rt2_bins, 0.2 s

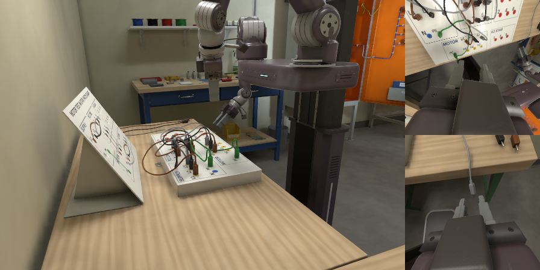R 126 -423 813, 73 6 -68, 9 -100 0, 30. L 345 108 1077, -16 -35 -92, -28 -88 38, 40. Base. Camera 635 876 1210, -29 -90 -31, -95 32 -3

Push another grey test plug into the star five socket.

0 130 128 126 128 128 128 174 128 128 128 128 128 128 147 128 128 128
